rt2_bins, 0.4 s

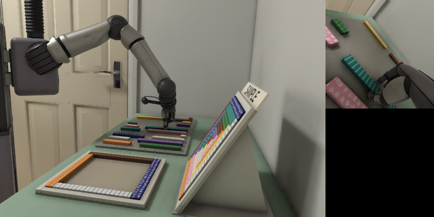R 516 -258 22, 0 0 -100, 63 78 0, 8, tips 13 24 105, 13 53 107, 5 36 62, -8 34 55. Base. Camera 18 -1165 302, 46 87 -19, 89 -46 3

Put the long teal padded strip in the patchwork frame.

0 111 107 148 126 128 104 255 129 135 126 129 123 126 128 128 126 128 128 126 128 128 128
